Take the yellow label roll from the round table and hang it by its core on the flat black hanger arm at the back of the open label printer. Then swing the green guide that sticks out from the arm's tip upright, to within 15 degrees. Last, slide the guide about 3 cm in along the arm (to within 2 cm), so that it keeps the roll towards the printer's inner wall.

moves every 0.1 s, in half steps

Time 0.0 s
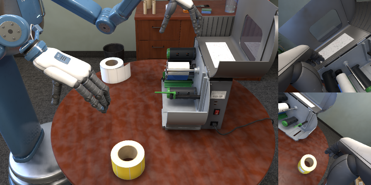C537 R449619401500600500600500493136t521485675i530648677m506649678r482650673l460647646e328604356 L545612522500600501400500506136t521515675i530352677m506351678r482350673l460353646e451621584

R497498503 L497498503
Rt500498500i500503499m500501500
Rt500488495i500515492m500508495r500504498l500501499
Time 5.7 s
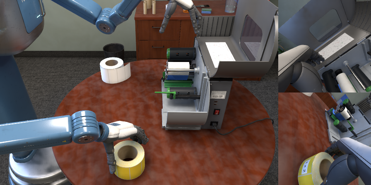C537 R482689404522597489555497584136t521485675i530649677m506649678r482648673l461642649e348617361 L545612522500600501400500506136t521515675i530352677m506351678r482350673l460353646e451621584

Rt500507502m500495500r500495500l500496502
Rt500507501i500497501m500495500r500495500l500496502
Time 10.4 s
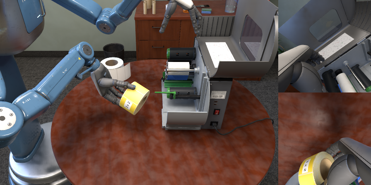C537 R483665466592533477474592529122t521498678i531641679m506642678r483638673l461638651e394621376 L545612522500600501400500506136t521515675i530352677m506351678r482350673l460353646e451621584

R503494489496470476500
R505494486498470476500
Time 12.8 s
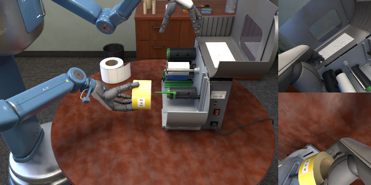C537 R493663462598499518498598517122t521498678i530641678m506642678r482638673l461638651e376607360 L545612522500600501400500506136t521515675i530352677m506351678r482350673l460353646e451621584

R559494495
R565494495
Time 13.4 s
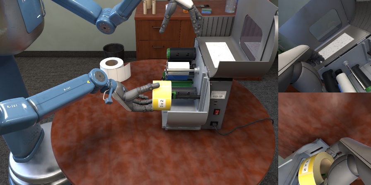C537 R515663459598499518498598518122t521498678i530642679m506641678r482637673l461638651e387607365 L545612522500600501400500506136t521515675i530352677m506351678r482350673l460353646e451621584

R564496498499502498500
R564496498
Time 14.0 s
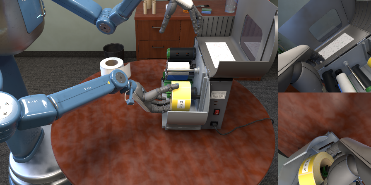C537 R535663458598498518499598518122t522498678i530642679m506641678r482637673l461638651e399608371 L545612522500600501400500506136t521515675i530352677m506351678r482350673l460353646e451621584

R537500499
R529504501
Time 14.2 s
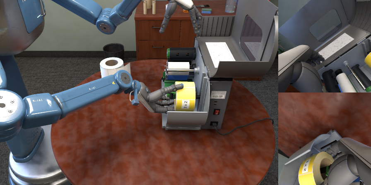C537 R538663458598498518499598518122t521498678i530642679m506641678r482637673l461638651e402608372 L545612522500600501400500506136t521515675i530352677m506351678r482350673l460353646e451621584

R522512498
R516518500
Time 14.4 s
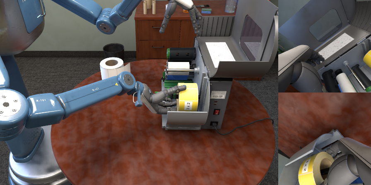C537 R542666457598498517499598518122t522498678i530642679m506641678r482637673l461638651e403608374 L545612522500600501400500506136t521515675i530352677m506351678r482350673l460353646e451621584

R511524501e511518518
R506524500e508518516
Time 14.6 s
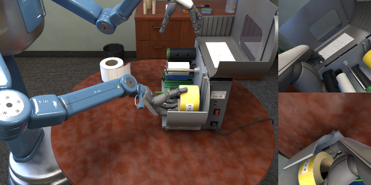C537 R543669457598498518498598518122t522498678i530642679m506641678r482637673l461638651e404610375 L545612522500600501400500506136t521515675i530352677m506351678r482350673l460353646e451621584

R504518501e506516515
R503510503e507510513
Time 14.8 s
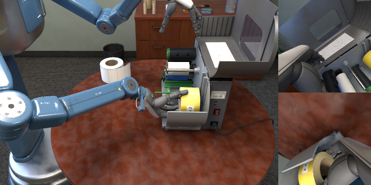C537 R544671457598498518499598518122t522498678i530642679m506641678r482637673l461638651e404611376 L545612522500600501400500506136t521515675i530352677m506351678r482350673l460353646e451621584

R499506504e507506511
R498502501e506504507
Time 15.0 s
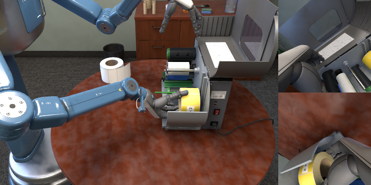C537 R544672457598498518499598518123t521497678i530642679m505641678r482637673l461638651e405612377 L545612522500600501400500506136t521515675i530352677m506351678r482350673l460353646e450621584

Re505504505
hold
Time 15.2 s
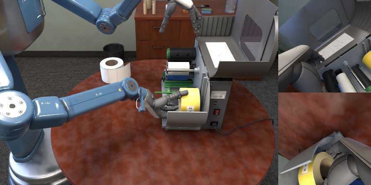C537 R544672457598498518499598518123t521497678i530641679m505641678r482637673l461638651e405612377 L544612523500600501400500506136t521515675i530352677m506351678r482350673l460353646e451621584

R498498501
hold
R498500501500500500500t499527502i498484503m501488501r502496500
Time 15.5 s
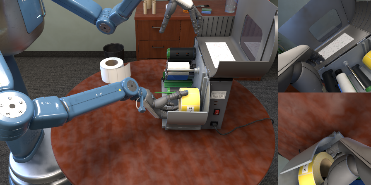C537 R544672457598498518498598518123t521497678i530641679m505641679r482637673l461638651e405612377 L545612522500600501400500506136t521515675i530352677m506351678r482350673l460353646e451621584

Rt499509501i499495501m500496500r501499500
Rt500500501i500501500m500501500r500501500
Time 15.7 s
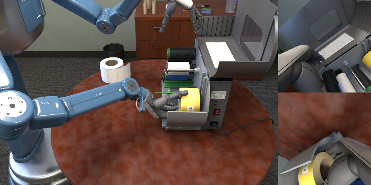C537 R544672457598499518498598518124t521495678i530641679m505641679r482637673l461638651e405612377 L545612522500600501400500506136t521515675i530352677m506351678r482350673l460353646e451621584

hold
Rt501501501i500501500m500501500r500501500l500501499
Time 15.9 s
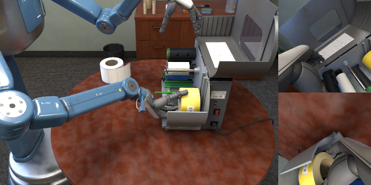C537 R544672457598499518498598518129t521493678i530644678m505642678r482638673l461638651e405612377 L545612522500600501400500506136t521515675i530352677m506351678r482350673l460353646e451621584

Rt501501500m500501500r500501500l500502499
Rt501500500i500501500m500503500r500503500l500504498
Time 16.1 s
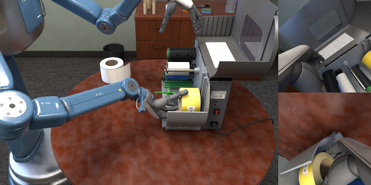C537 R544672457598499518498598518132t520491677i530645678m505643678r482639673l461637651e405612377 L545612522500600501400500506136t521515675i530352677m506351678r482350673l460353646e451621584

Rt501495498i500505497m501508499r500510500l499509496
Rt501493498i500507497r501514499l499509495
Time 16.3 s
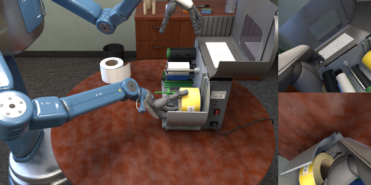C537 R544673457598499517498598518136t521490677i530645678m506648678r482646673l461642648e405612377 L545612522500600501400500506136t521515675i530352677m506351678r482350673l460353646e451621584

Rt501491497i501509495r501510499l499508496
Rt500495499i501510495r500503499l500505497
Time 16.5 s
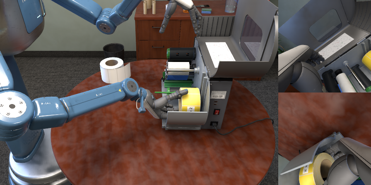C537 R544673457598499518498598518136t522484675i530651676m506650678r483653672l460647646e405612377 L545612522500600501400500506136t521515675i530352677m506351678r482350673l460353646e451621584

Ri500504498
Ri500499501
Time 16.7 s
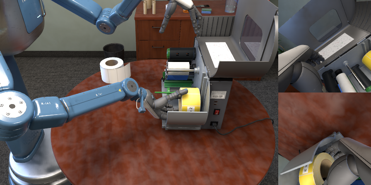C537 R544672457598498518498598518136t521482675i530654674m506651677r482652672l460648645e405612377 L545612522500600501400500506136t521515675i530352677m506351678r482350673l460353646e451621584

Ri500496503
hold
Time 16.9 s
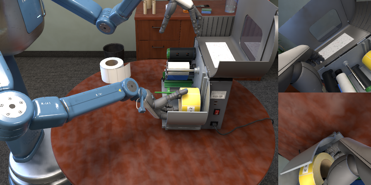C537 R544672457598498518498598518136t521483675i530652676m506651677r482652672l460649645e405612377 L545612522500600501400500506136t521515675i530352677m506351678r482350673l460353646e451621584

R490496503i500498501
R480496503500498500500
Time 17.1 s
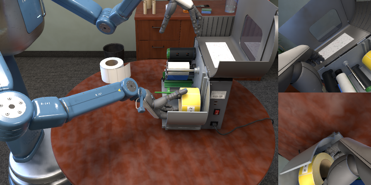C537 R543672457598499518498598518136t521483675i530650676m506651677r482652672l460649645e404612376 L545612522500600501400500506136t521515675i530352677m506351678r482350673l460353646e451621584

R466496503499496498500
R453494504499494498500
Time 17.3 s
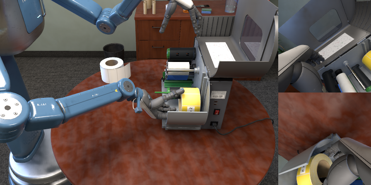C537 R539672458598498520498598518136t521483675i530650676m506651677r482652672l460649645e402612375 L545612522500600501400500506136t521515675i530352677m506351678r482350673l460353646e451621584

R444486508499488496500
R442476509499482496500
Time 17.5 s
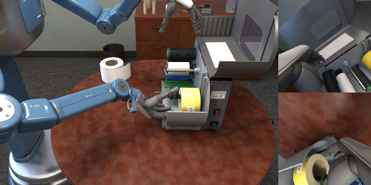C537 R533671459597497524499599517136t521483675i530650676m506651677r482652672l460649645e399610372 L545612522500600501400500506136t521515675i530352677m506351678r482350673l460353646e451621584

R442464509500476494500
R449452509500470492500
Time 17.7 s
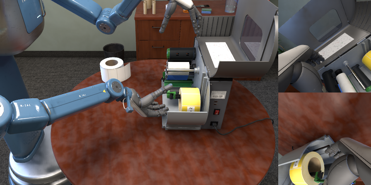C537 R527667460594495533499598517136t521483675i530650676m506651677r482652672l460649645e395606367 L545612522500600501400500506136t521515675i530352677m506351678r482350673l460353646e451621584

R459442509499468490500
R471436508501468489500
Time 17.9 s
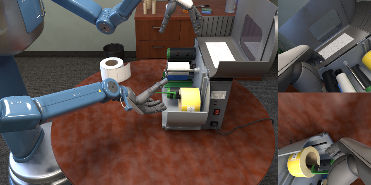C537 R523660461590492544500599517136t521483675i530650676m506651677r482652672l460649645e392600363 L545612522500600501400500506136t521515675i530352677m506351678r482350673l460353646e451621584

R481438505500474492500
R488442503500480494500
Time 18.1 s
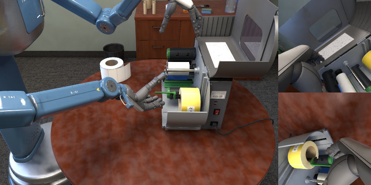C537 R521654462585490551501598517136t521483675i530650676m506651677r482652672l460649645e392592360 L545612522500600501400500506136t521515675i530352677m506351678r482350673l460353646e451621584

R494456502499486496500
R498472501499492498500
